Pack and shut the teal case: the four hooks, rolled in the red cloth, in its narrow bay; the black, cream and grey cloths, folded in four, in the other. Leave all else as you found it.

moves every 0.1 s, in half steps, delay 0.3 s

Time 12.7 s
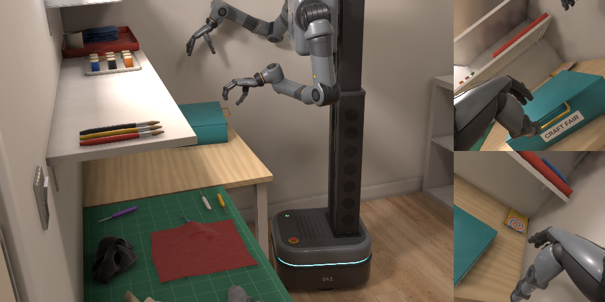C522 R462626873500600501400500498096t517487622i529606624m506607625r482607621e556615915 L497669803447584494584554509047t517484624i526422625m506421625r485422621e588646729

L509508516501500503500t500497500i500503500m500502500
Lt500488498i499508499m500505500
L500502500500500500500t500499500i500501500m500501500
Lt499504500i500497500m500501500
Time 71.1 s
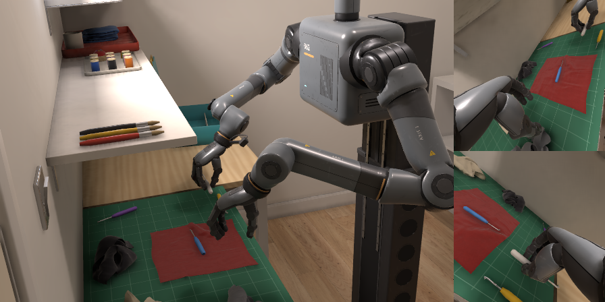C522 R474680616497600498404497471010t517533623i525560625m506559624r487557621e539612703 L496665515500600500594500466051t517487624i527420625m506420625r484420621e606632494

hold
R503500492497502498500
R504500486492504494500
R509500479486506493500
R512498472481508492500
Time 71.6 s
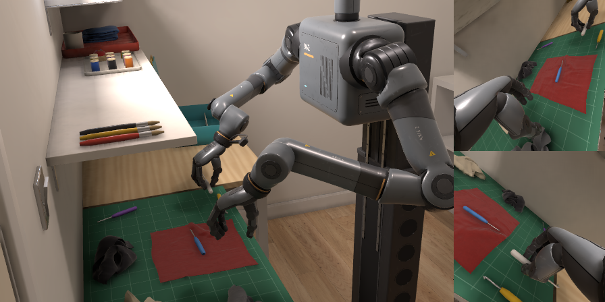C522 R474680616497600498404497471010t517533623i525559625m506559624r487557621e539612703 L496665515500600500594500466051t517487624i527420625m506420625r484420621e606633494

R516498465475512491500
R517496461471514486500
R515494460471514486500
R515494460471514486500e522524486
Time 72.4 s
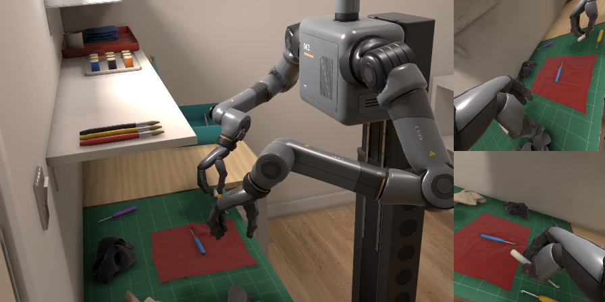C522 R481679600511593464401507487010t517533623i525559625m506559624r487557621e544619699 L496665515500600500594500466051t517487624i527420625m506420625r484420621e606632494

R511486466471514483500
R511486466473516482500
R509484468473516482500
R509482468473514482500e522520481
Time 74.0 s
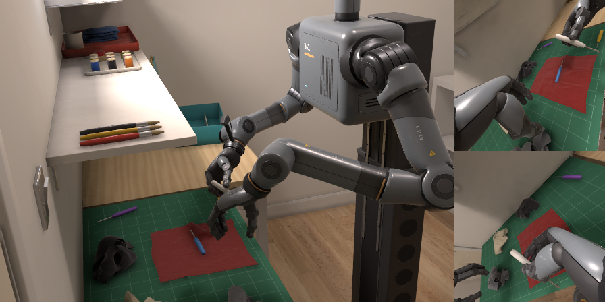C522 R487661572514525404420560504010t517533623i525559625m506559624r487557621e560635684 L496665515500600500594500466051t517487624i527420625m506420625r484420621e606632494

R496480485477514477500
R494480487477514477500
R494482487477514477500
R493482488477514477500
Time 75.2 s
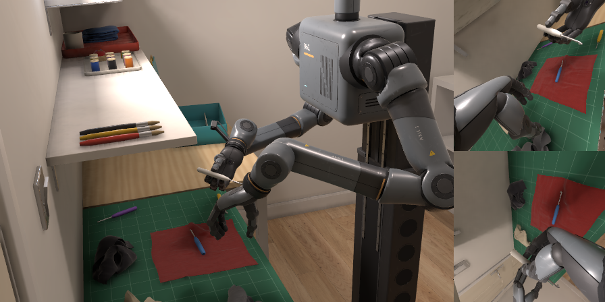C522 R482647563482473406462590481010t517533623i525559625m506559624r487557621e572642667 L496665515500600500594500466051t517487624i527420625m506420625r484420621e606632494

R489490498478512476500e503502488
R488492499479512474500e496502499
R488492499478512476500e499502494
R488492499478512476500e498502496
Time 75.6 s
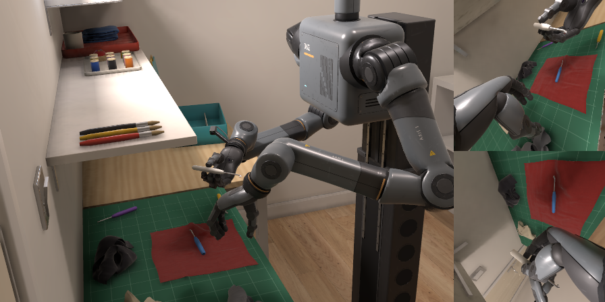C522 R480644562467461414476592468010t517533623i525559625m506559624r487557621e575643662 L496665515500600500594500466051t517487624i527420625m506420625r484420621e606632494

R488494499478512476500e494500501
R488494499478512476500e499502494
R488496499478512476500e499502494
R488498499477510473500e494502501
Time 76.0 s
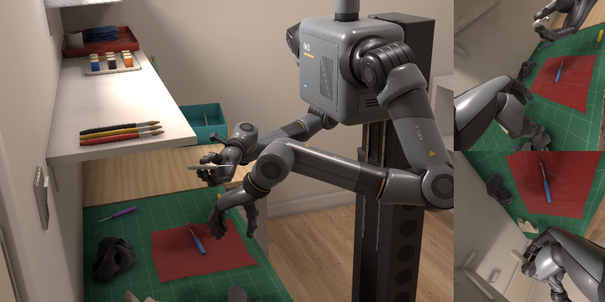C522 R476642563451456425490588454010t517533623i525559625m506559624r487557621e575643661 L496665515500600500594500466051t517487624i527420625m506420625r484420621e606633494

R489498502479510474500e498500496
R489500502478512476500e498500496
R489502502478512476500i499492497m500499500e494502501
R489502502479512474500e498502496
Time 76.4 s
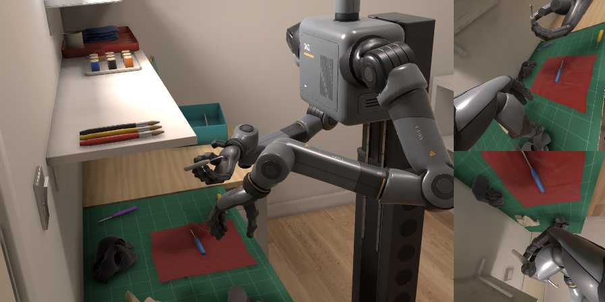C522 R473641563436455437503580440010t517533623i525559625m506559624r487557621e574644660 L496665515500600500594500466051t517487624i527420625m506420625r484420621e606632494

R489502502479510474500e498502496
R489504502478510476500e492502502
R491506503478512476500e496502499
R491506503478512476500e497502498
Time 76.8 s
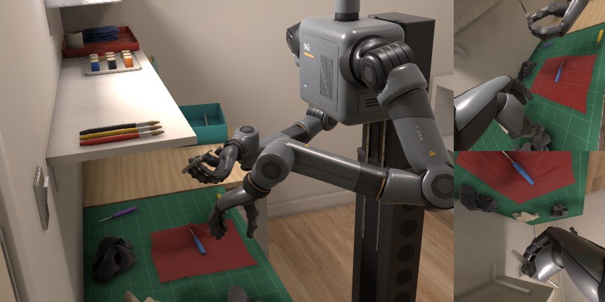C522 R470641564423460451512567427010t517533623i525559625m506560625r487557621e573644660 L496665515500600500594500466051t517487624i527420625m506420625r484420621e606632494

R492508502476512474500e492500502
R491510503479512474500e495500497
R491510503479510474500e504502486
R491510503476510474500
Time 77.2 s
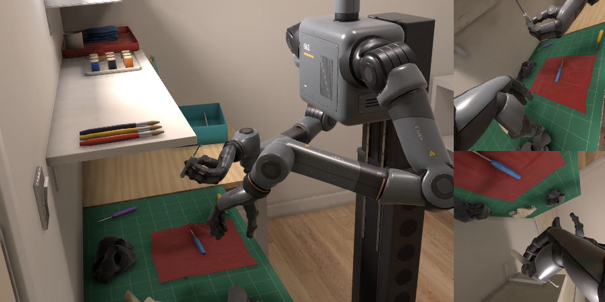C522 R467642565412468464517550415010t517533623i525559625m506560625r487557621e572644659 L496665515500600500594500466051t517487624i527420625m506420625r484420621e606633494

R494512501478512476500
R494512501478512476500
R494512501478512476500
R493514503478512476500
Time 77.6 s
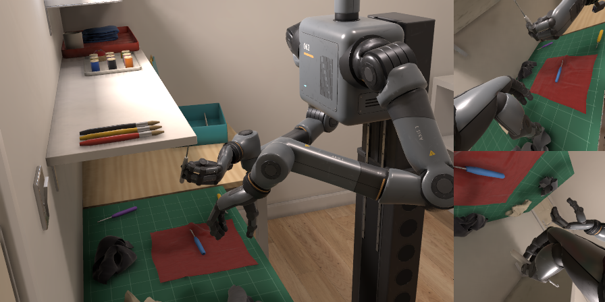C522 R465645566405482476518531407010t517533623i525559625m506560625r487557621e573645657 L496665515500600500594500466051t517487624i527420625m506420625r484420621e606632494

R495516504478512476500
R496516502479512474500
R497516501479512474500
R497516501478512476500
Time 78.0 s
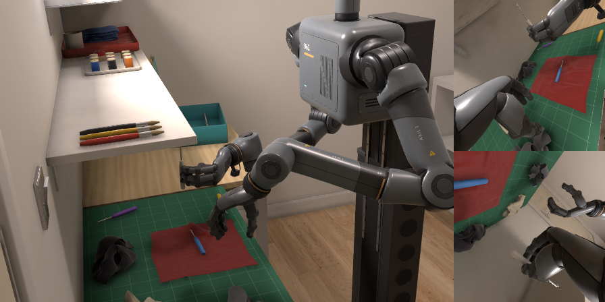C522 R463649567401497486513511402010t517533623i525559625m506560625r487557621e575645653 L496665515500600500594500466051t517487624i527420625m506420625r484420621e606632494

R500518500478512476500
R500520500478512476500e511500481
R500520500478514476500e511500481
R500518500480514477500
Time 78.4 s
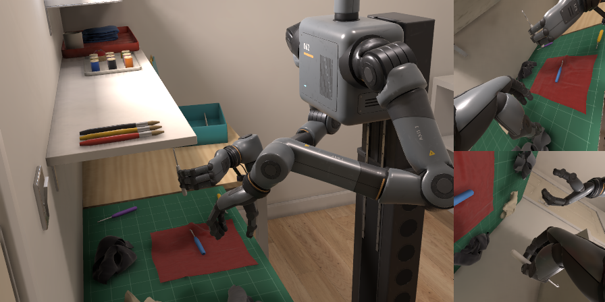C522 R462653567401516494505492400010t517533623i525559625m506560625r487557621e574645652 L496665515500600500594500466051t517487624i527420625m506420625r484420621e606632494

R501510498487508487500
hold
R502500501
hold
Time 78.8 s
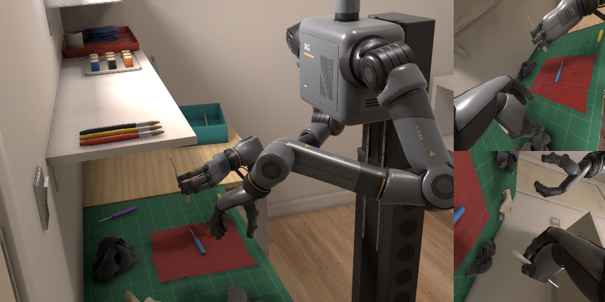C522 R462658567405532499493477403010t517533623i525559625m506560625r487557621e576645648 L496665515500600500594500466051t517487624i527420625m506420625r484420621e606632494

R500502500499500497500
R500508500491506489500
R501516498482512481500
R504522498480514477500
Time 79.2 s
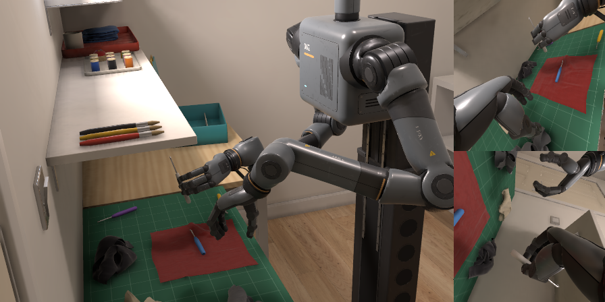C522 R463658567406533500492476403010t517533623i525559625m506560625r487557621e577645647 L496665515500600500594500466051t517487624i527420625m506420625r484420621e606632494

R507522497480514477500e508498484
R506522499478514476500e502498489
R506522499478516476500e499500494
R506522499480516477500e496500495
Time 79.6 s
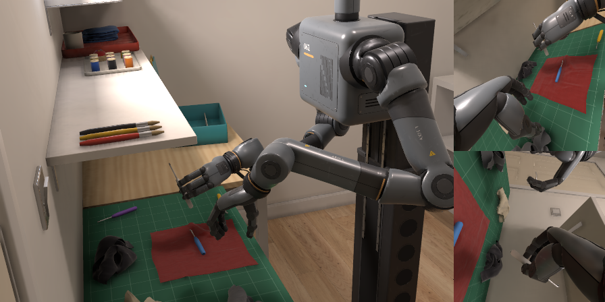C522 R463662567412547502480466408010t517533623i525559625m506560625r487557621e579645644 L496665515500600500594500466051t517487624i527420625m506420625r484420621e606632494

R507522497480516477500e496502495
R509524497480516477500e498502496
R511524495480516477500e497502498
R511522495480518477500e495500497
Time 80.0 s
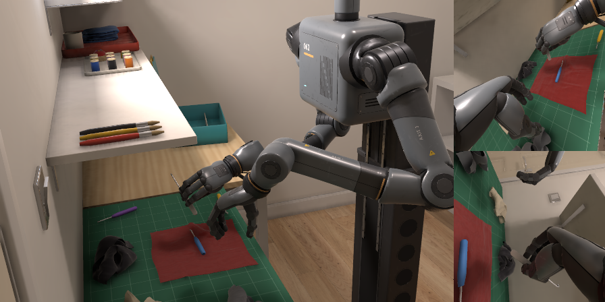C522 R465668567422563502463457418010t517533623i525559625m506560625r487557621e579644642 L496665515500600500594500466051t517487624i527420625m506420625r484420621e606632494

R511524498481518475500e494500498
R512524496482518476500e496502499
R513524494481518478500e496502499
R513524494481520478500e497502498
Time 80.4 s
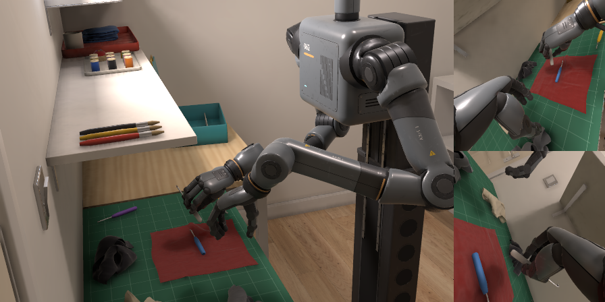C522 R467674566435576500445453431010t517533623i525559625m506560625r487557621e578645641 L496665515500600500594500466051t517487624i527420625m506420625r484420621e606632494

R515524496481520478500e494502498
R518524495482520476500e496502499
R518524495484520477500e494502498
R515520496486518481500e492502502
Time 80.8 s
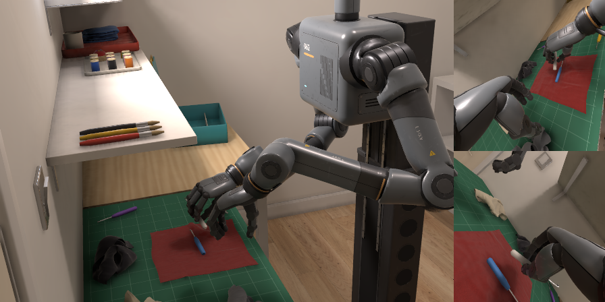C522 R471680565450586496428456447010t517533623i525559625m506560625r487557621e577645641 L496665515500600500594500466051t517487624i527420625m506420625r484420621e606632494

R512518496488514485500e488502507
R509512497491510489500e490502508
R507508500494508491500t501510498i500493498m500498499r500499499e492502504
R504504501e496502502
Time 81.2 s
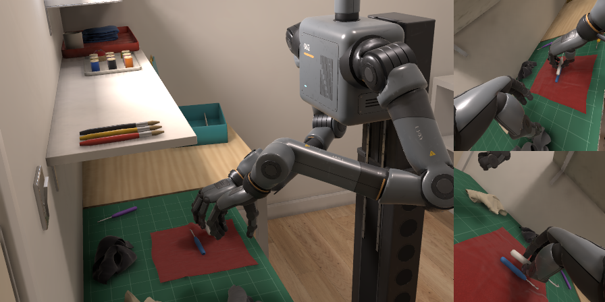C522 R475685563463593491415463463010t517533623i525559625m506560625r487557621e575646641 L496665515500600500594500466051t517487624i527420625m506420625r484420621e606632494

hold
hold
hold
R498506499e492502504
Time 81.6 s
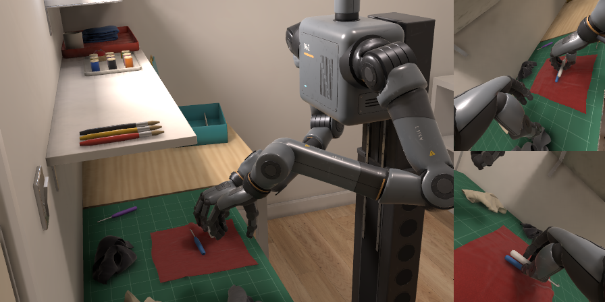C522 R476687563468594489411466469010t516533624i525559625m506559624r486558621e574646642 L496665515500600500594500466051t517487624i527420625m506420625r484420621e606632494

R497512501e483504511
R496516499e481504514
R494518501e479504513
R494522501e478504512
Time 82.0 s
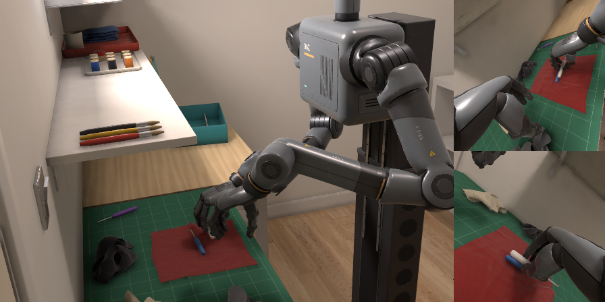C522 R476688563468594489411466469010t516533624i525559625m506559624r486558621e573646642 L496665515500600500594500466051t517487624i527420625m506420625r484420621e606632494

R494524501e478504512
R494522498t502510497r500499500e476502510
R494520498e477502509
R496518499e481502511
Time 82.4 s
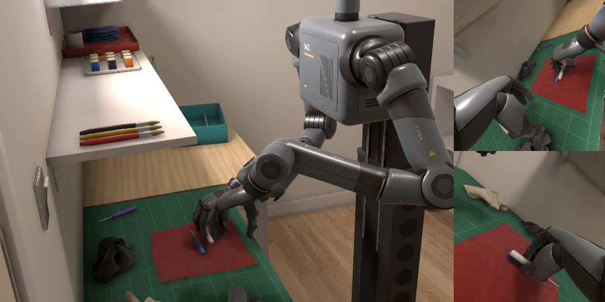C522 R475692563468594489411466469010t516533624i525559625m506559624r486558621e569647645 L496665515500600500594500466051t517487624i527420625m506420625r484420621e606632494

R497512501e482502509
R499506502
hold
hold
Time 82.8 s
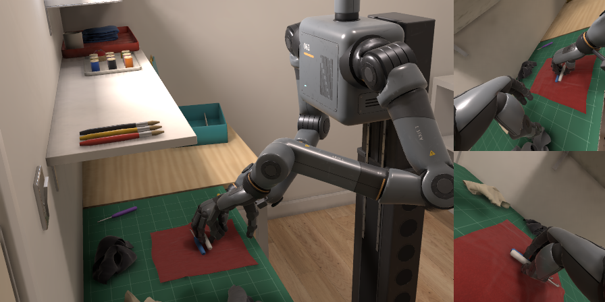C522 R474696562468594489411466468010t517533624i525559625m506559624r486558621e564648647 L496665515500600500594500466051t517487624i527420625m506420625r484420621e606632494

Rt501505499i500497499m500499500
Rt500500501i500499500m500499500r500499500
Rt500499500i500501500m500501500r500501500
Rt500499500i500502500m500502500r500502500
Rt500499499i500503500m500503500r500504500
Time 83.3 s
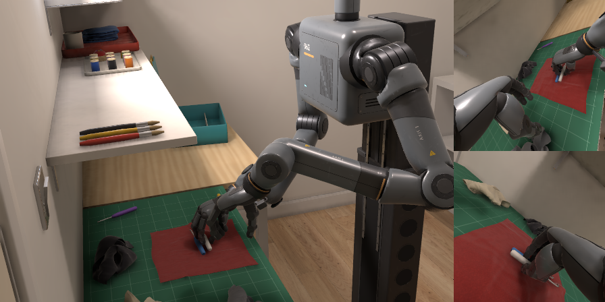C522 R474697562468594489411466468010t517532624i525559625m506559625r486558621e562648648 L496665515500600500594500466051t517487624i527420625m506420625r484420621e606632494

Rt500498499i500503500m500503500r500504500
Rt500495500i501506500m500506500r499508500
hold
Rt500497500
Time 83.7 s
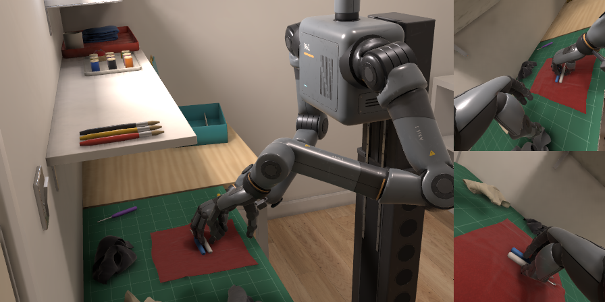C522 R474697562468594489411466468014t517531624i525562625m506562625r486560621e562648648 L496665515500600500594500466051t517487624i527420625m506420625r484420621e606632494

hold
hold
hold
hold
hold
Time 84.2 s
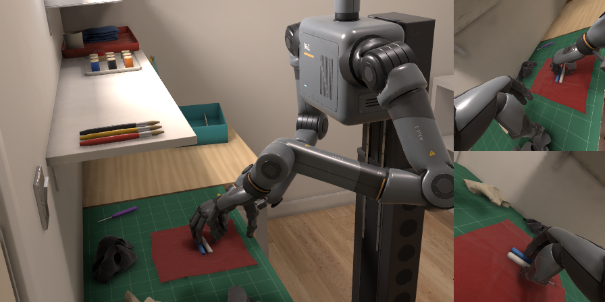C522 R474697562468594489411466468025t517526624i525567625m506567625r486568621e563648648 L496665515500600500594500466051t517487624i527420625m506420625r484420621e606632494

R500490500t500499500i500501500m500501500r500501500e494500508
R502478501t500498500i500502500m500502500r500502500e490500515
R506470502e486500522
R508468503i500502500m500502500e482498524
R508472503t500499500r500501500e489498517
R506480502
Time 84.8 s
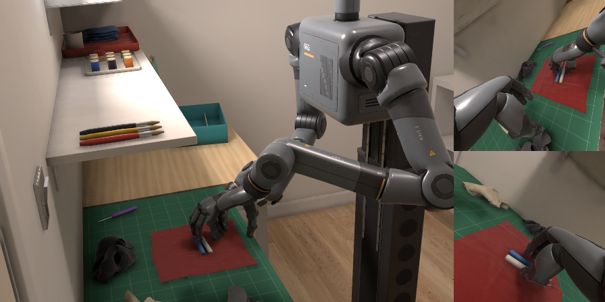C522 R474693562468594489411466468027t517525624i525568625m506568625r485569621e561648649 L496665515500600500594500466051t517487624i527420625m506420625r484420621e606632494

R507490507501500498500
R507496514
R508500524501502496500
R508502534502502494500
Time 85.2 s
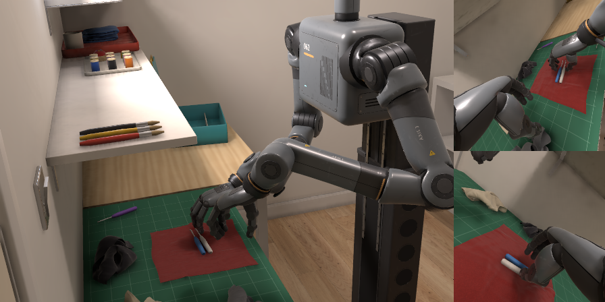C522 R476688563468594489411466468029t517524624i526570625m506570625r485570621e559647653 L496665515500600500594500466051t517487624i527420625m506420625r484420621e606632494

R509500544502502494500
R509500552503504492500
R506502559504504491500
R507502565502504489500e513484545
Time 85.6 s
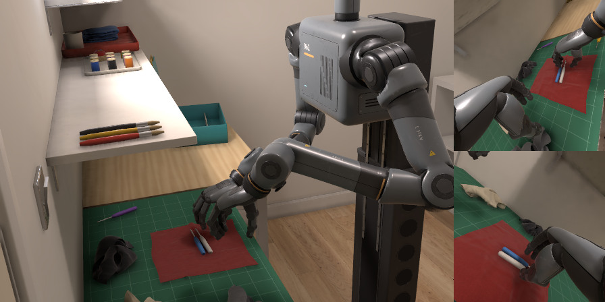C522 R477688569471595490410469469029t517524624i526570625m506570625r485570621e562647657 L496665515500600500594500466051t517487624i527420625m506420625r484420621e606632494

R509500569502504489500e513482549
R509502573503504488500
R508502575503504488500
R507500577505506489500
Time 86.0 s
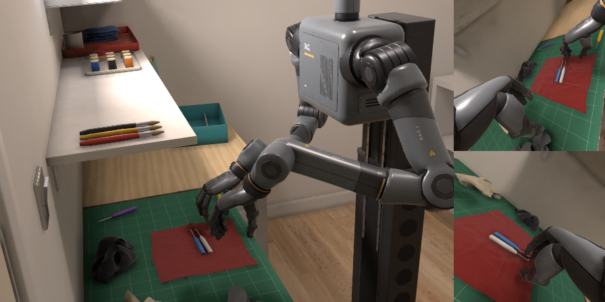C522 R479688583478597492407477471029t517524624i526570625m506570625r485570621e565644665 L496665515500600500594500466051t517487624i527420625m506420625r484420621e606632494

R506502574505506489500
R507502572503504488500
R505502571503504488500e505468547
R505502568505504489500e502468544
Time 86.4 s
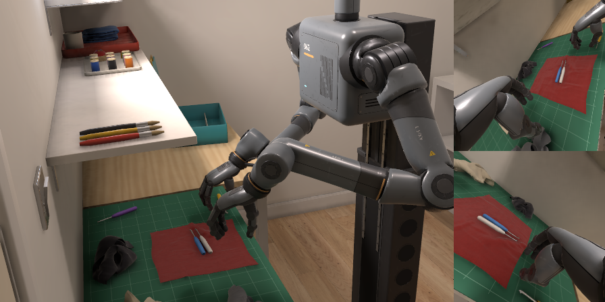C522 R481689600486599496404486474029t517524624i526570625m506570625r485570621e569639676 L496665515500600500594500466051t517487624i527420625m506420625r484420621e606633494

R504500563504504491500
R504500555504504491500
R504500548503504492500
R503502538502504494500
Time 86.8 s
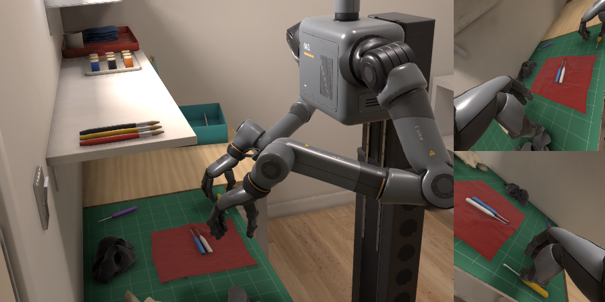C522 R482689615495600499403494476029t517524624i526570625m506570625r485570621e571632685 L496665515500600500594500466051t517487624i527420625m506420625r484420621e606632494

R502502523
R500500507501500498500
R500500500
hold
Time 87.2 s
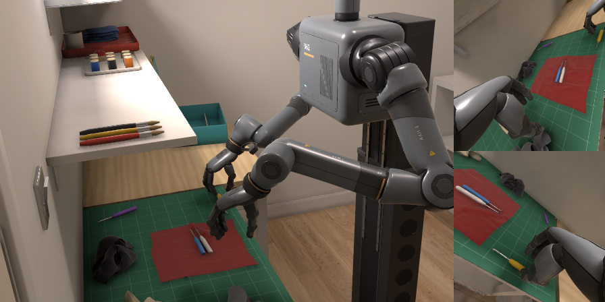C522 R483690625500600500402500479029t517524624i526570625m506570625r485570621e572627691 L496665515500600500594500466051t517487624i527420625m506420625r484420621e606632494

hold
hold
R500506500
R500514500
R498522499
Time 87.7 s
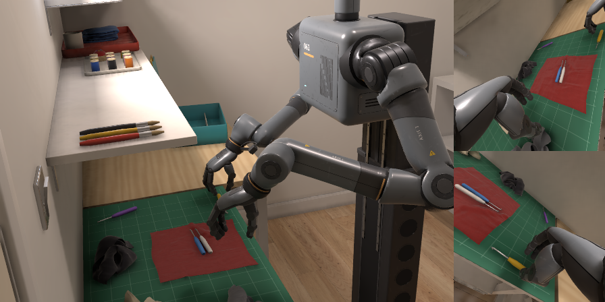C522 R483690625500600500402500479029t517524624i526570625m506570625r485570621e572626692 L496665515500600500594500466051t517487624i527420625m506420625r484420621e606632494

R499526497
R498528499
R498526499
R498522499
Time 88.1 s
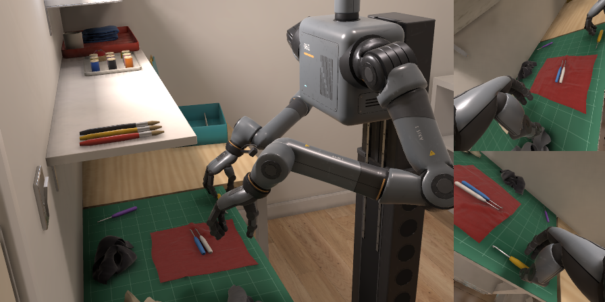C522 R483692625501600500402501479029t517524624i526570625m506570625r485570621e572627691 L496665515500600500594500466051t517487624i527420625m506420625r484420621e606632494

R498516499
R501508498
hold
hold
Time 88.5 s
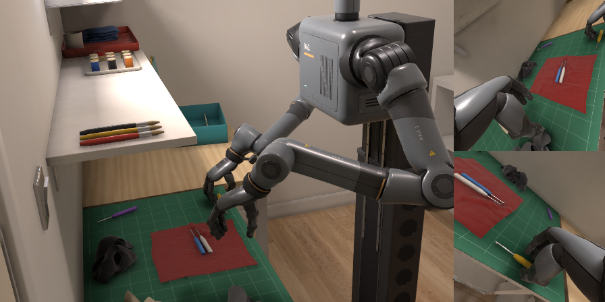C522 R483698625501600500402501479029t517524624i526570625m506570625r485570621e572629689 L496665515500600500594500466051t517487624i527420625m506420625r484420621e606632494

R500500500
Rt500504500i500496500m500497500r500497500
Rt500506500i499494500m500495500r500495500
Ri499494500m500495500r500495500
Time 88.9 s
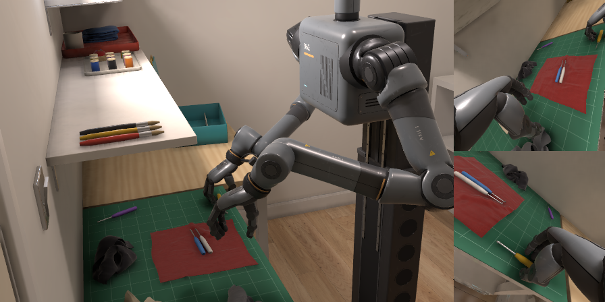C522 R483699624500600500402500479030t517524624i526570625m506570625r485570621e572629688 L496665515500600500594500466051t517487624i527420625m506420625r484420621e606632494

Rt500505500i499493500m500495500r500495500
Rt500504500i499493500m500495500r500495500
Rt500504500i499493499m500495500r500495500
Rt500505500i499492499m500495500r500495500
